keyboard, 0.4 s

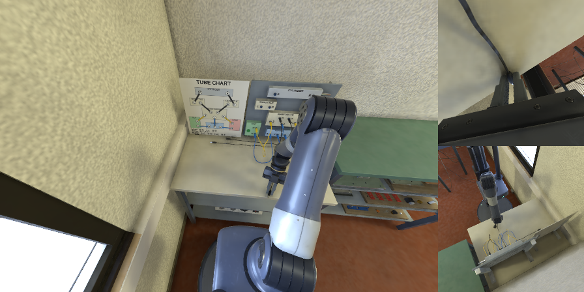R 259 709 316, -16 86 -48, 88 -10 -47, 11. Camera 1486, 0 75 66, 100 0 0

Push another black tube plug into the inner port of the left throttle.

> d1 r12 j1 x11
